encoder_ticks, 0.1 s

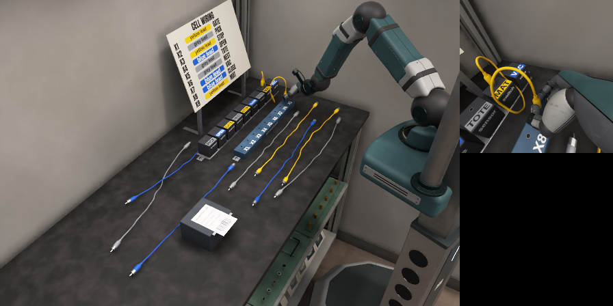R joints 11 55 101 -23 73, 706 -86 48, 56 48 -67, 44 -86 -24, 0, tips 18 39 105, 17 63 109, 6 45 63. Torso joints 730. Base. Camera -352 1096 1027, 59 -50 -63, -64 -77 0
2170,2678,3197,1783,2881,0,18,39,105,17,63,109,6,45,63,730,0,0,2048

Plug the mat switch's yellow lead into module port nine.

2168,2676,3204,1785,2885,0,20,53,97,22,45,98,6,45,63,730,0,0,2048
